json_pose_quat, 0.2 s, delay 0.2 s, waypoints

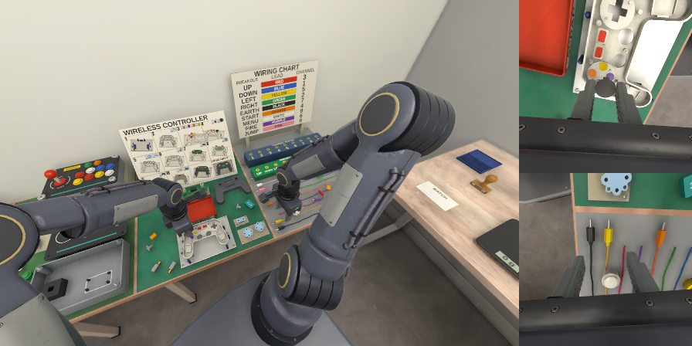R 284 -345 882, 1 0 -100, 99 -13 1, 51. L 430 -29 882, 0 0 -100, -100 10 0, 25. Base. Camera 35 -48 1528, 53 -40 -75, -60 -80 0
{"right": {"position": [0.284, -0.345, 0.882], "rotation": [0.001, 0.751, 0.660, 0.003], "gripper": 0.051}, "left": {"position": [0.430, -0.029, 0.882], "rotation": [0.000, 0.671, -0.741, -0.001], "gripper": 0.025}, "base": [0.000, 0.000, 0.000]}

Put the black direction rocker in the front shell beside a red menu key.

{"right": {"rotation": [-0.001, 0.754, 0.657, 0.000]}, "left": {"position": [0.416, -0.107, 0.870], "rotation": [-0.002, 0.618, -0.786, 0.001], "gripper": 0.021}, "base": [0.001, 0.000, 0.000]}
